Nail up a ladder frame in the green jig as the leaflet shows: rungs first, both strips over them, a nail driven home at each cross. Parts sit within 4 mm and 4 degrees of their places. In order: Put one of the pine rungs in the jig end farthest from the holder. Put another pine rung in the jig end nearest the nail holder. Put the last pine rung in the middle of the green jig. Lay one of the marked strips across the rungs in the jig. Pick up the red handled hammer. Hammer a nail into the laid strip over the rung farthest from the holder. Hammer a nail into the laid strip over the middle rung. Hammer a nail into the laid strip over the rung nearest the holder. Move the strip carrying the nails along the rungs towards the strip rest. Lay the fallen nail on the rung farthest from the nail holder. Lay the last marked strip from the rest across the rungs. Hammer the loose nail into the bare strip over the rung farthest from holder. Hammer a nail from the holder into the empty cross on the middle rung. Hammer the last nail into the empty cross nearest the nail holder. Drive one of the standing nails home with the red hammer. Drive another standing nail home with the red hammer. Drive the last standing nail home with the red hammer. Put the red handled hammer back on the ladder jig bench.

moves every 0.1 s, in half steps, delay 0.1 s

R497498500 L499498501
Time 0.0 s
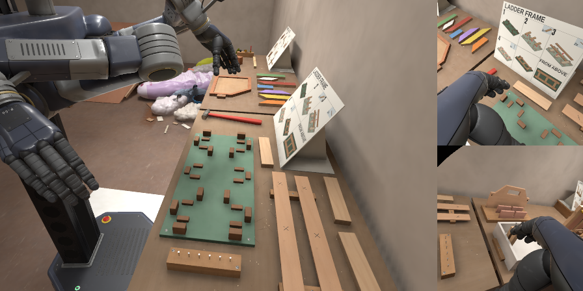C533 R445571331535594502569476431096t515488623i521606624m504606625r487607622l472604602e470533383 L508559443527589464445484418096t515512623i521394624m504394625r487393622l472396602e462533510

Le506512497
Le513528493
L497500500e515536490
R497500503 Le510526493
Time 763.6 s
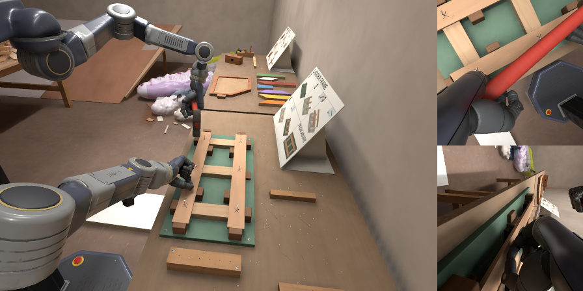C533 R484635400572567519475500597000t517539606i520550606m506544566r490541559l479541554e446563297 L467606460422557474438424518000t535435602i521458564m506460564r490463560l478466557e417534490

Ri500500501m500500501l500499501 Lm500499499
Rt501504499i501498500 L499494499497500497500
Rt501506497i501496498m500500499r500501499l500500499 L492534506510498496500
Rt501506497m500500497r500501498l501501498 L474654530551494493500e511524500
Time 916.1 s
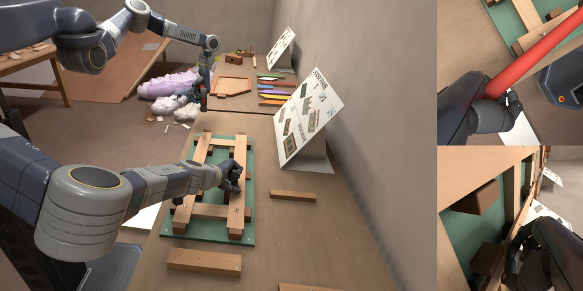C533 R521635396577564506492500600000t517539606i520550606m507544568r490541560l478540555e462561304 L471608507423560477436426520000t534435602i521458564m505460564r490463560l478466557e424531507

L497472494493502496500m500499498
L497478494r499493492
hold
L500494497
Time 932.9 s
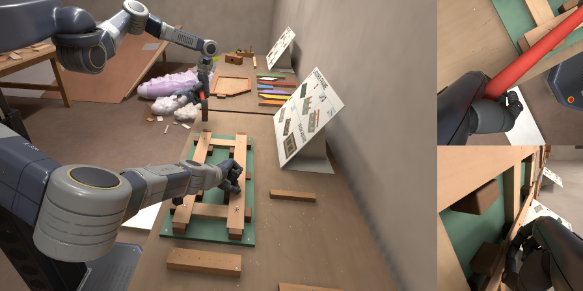C533 R521635396577564506492500600000t517540606i520550607m506545563r490543556l478542551e462561304 L469620508424563483436423504000t534435602i521458564m506460564r490463560l478466557e422533508

Rt501501499m500499503r500499502l501499502 L515406484467508491500
Ri499500500m500499504r500499503l501498503 L519360483457512487500i500499497e468468502
Rt500502499m500499503r500499503 L489554503520496500500e514506497
Rm500500502l500499502 L474644519546488510500i499499497l499493491
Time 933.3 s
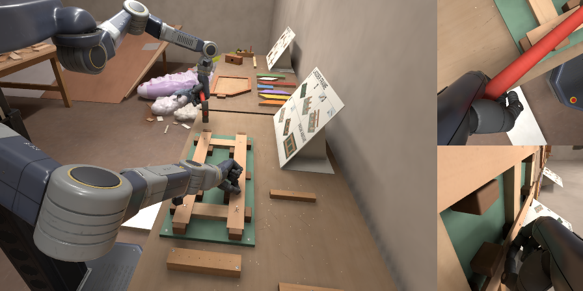C533 R521635396577564506492500600000t517539606i519551607m506544566r490542558l479541553e462561304 L470618507425564482434425506000t535435602i521459563m505460564r491463560l478466557e422533508

Rm500500502 L506464494486504497500i499498497e493496502
L522344480449512487500r499493493e468464502
Rt501505498i501497499 L497498497503500497500m501499498e501496499
Rt501507497i501495498m500500498r500500498l500501499 L471662519554488510500e540542496
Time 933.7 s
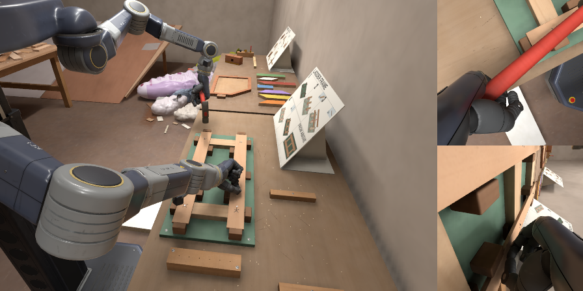C533 R521635396577564506492500600000t517539606i519551606m507544568r490542560l478540555e462561304 L471615507426564480434425509000t535435602i520458563m505460564r490463560l478466558e422532508

Rm500500497r500501497l501501498 L493538502509498503500l500493490e508512500
Rm500500497 L528336477443514487500e468466502
Rm500501497r500501498l500501498 L510420490479506493500i501499497e483480500
L473638516548488507500r499493492e532536498
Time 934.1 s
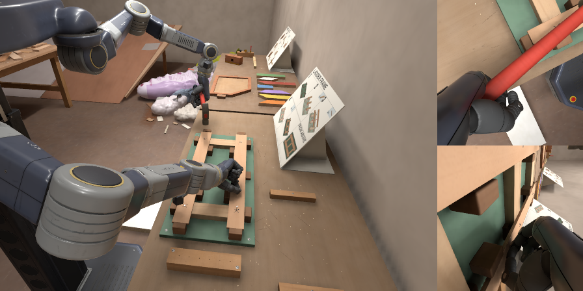C533 R521635396577564506492500600000t517540605i520550606m507544565r490542557l479541553e462561304 L472614507426564480434426511000t535435602i520458563m506460564r490463560l478466558e423533508

Ri501494498r500501499 L479616513534492508500e528534499
Rt501504499i500497499m500501498r500501498l500501498 L519394483462510491500e479478502
Rt501501499i500499500m500500501r499500500l501500500 L519358483457512490500i500498498r499493493e472466501
Ri499500500m500499503r500499502l501499502 L489550503518498501500m499499498l499493490e513512498
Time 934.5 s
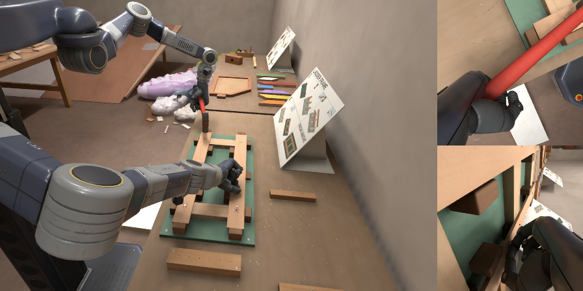C533 R521635396576564506492500600000t517540606i520550607m507546562r490543556l478542551e462561304 L471617507425563481434425508000t535435602i521458563m506460564r490463560l478466557e424534508

Rm500499504r500498503l501498503 L471658519551488510500e538542498
Rm500499503r500499503 L501490496493502499500e499502501
Rl500499502 L526332475443512487500e468464502
Rt501504499i501498500m500500502 L503460494490502496500l500493490e493488499
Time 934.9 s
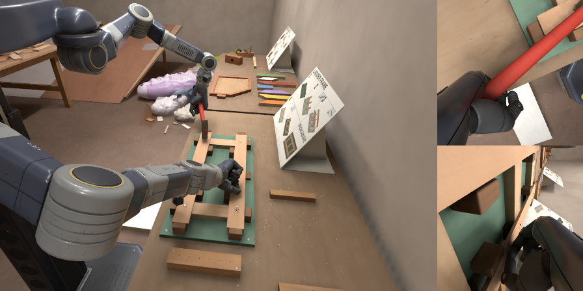C533 R521635396577564506492500600000t517539605i520550606m507544566r490542559l479540554e462561304 L470621508424563483436424504000t535435602i521457565m505459564r490463560l478466557e425535508

Rt501507498i501496499m500500499r500500499l500501499 L472660520554488510500i500500496e542544496
Ri501495498m500501498r500501498 L486580509523494505500e517522500
Rm500500497r500501497l501501498 L525356477450512488500m501499498e470468502
Ri500495498m500501497l500501498 L514384486467508491500e475470501
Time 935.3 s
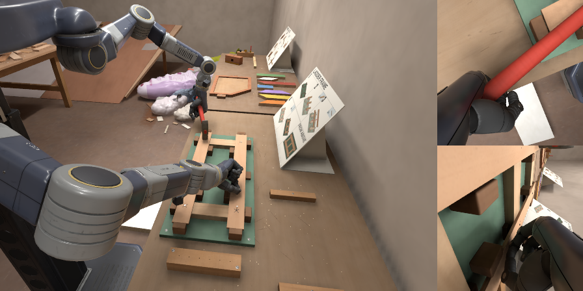C533 R521635396577564506492500600000t518540606i520550606m507545565r490542558l478541553e462561304 L469626508424563484437423500000t535435602i521458564m505459564r490463560l478466557e426536508

L482598510534492505500e524526498
Rt501506497r500501499 L475642518544490509500e534540499
Ri501495497 L510442490477506495500e487488502
Rt500501499i500499500m500500499r500501499l500500499 L522342480450512488500e468464502
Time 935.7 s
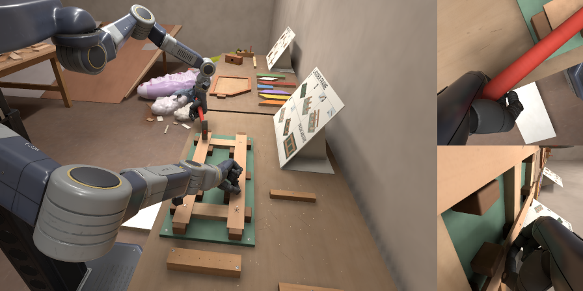C533 R521635396577564506492500600000t517540606i519550607m507545563r490543556l478542551e462561304 L468631508423563487437422496000t535435602i521458563m506460564r490464560l478466557e427537507

Rm500499501r500499501l501499501 L497504497504500498500e504500498
Ri501500500m500499503r500499502l501499502 L472666520554486510500e540544496
Ri501499499m500499504r500499503l501499503 L493538502509498503500e508512500
Rm500500503r500499503 L526336475446514487500m499499499e468464502
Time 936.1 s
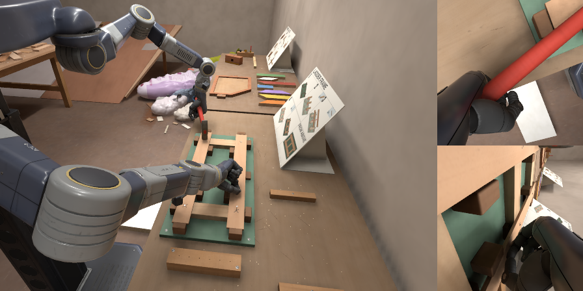C533 R521635396577564506492500600000t517539606i520551607m507544565r490542558l478541553e462561304 L467634509423562488438422493000t535436603i521458563m506460564r490464559l478466558e427536507

Rm500500502 L508420488479506493500e483478500
L473638516545490507500e540536496
Rl500500501 L479616513534492508500
Ri500499500 L519394483463510492500
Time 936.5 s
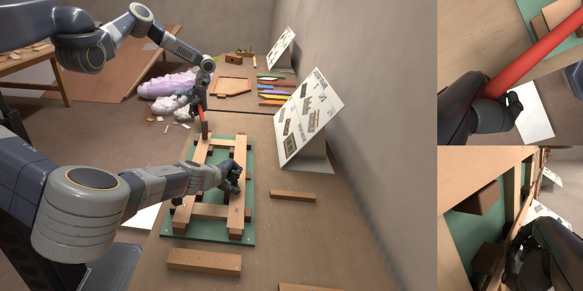C533 R521635396577564506492500600000t517539605i520551606m507544567r490541560l478540554e462561304 L467634509423562488438422493000t535435602i521458563m505460564r490464560l478466558e426535507

L519358483457510490500e469464501
Rm500500501 L489550503518496501500i499499497e514508497
L472658520551488510500m501499498e540540496
L501492496493502499500e499502501
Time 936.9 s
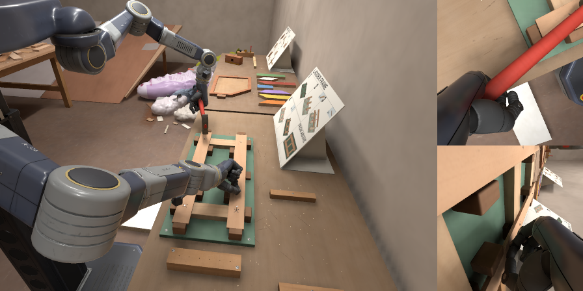C533 R521635396577564506492500600000t517539606i520551607m507544568r490541560l478540555e462561304 L468630508423563487437422495000t535435602i520458564m505460564r490463560l478466557e425533508

L526332475446514487500e465462502
L504460493491504495500e492490500
L472660520553486509500l500493491e542544496
L485580510521494507500i501499497e520524500
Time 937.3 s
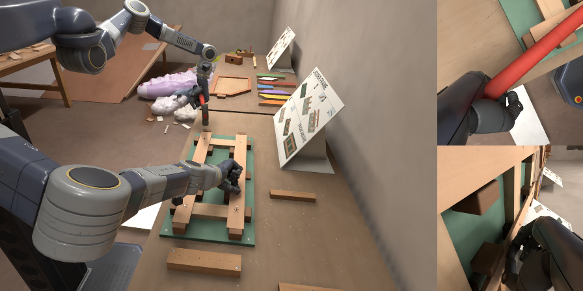C533 R521635396577564506492500600000t517539606i520551607m507544568r490541560l478540555e462561304 L469625508424564485436424500000t534435602i520458564m506460564r490463560l478466557e423532508

L525356477450512488500e472470503
L515384484467508491500r500493494e476472502
L482596510534492505500m499499498r500493493e527526498
L474642519546490510500i500499497m499499498e538540498
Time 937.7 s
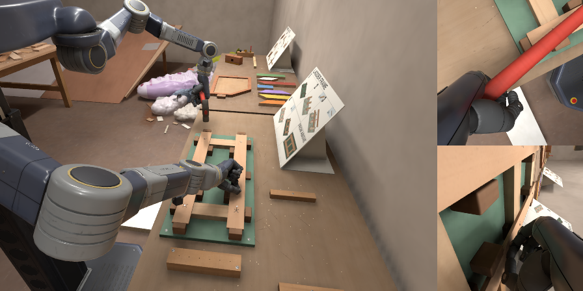C533 R521635396577564506492500600000t517539606i520551607m507544568r490541560l478540555e462561304 L470620507425564482435424504000t535435602i521458564m506460564r490463560l478466558e423531508

L510442490477506495500r499493493e487490502
L524342478449512487500l500493490e465464502
L497502497504500498500e504498498
L471664519554488510500e545544496
